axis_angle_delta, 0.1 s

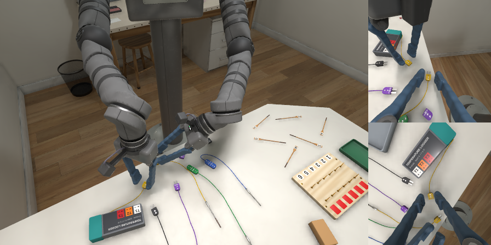R 721 -137 821, 9 -2 -100, -51 -86 -3, 26. L 640 -82 824, 4 -79 -62, -100 -5 1, 26. Camera 1042 -61 1381, -69 10 -72, 14 99 -1

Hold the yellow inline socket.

right position: 0.7 -0.4 -0.2; rotation: -0.64 -0.42 0.64 4.4
left position: 0.2 -0.4 -0.2; rotation: -0.09 -0.99 -0.08 0.5
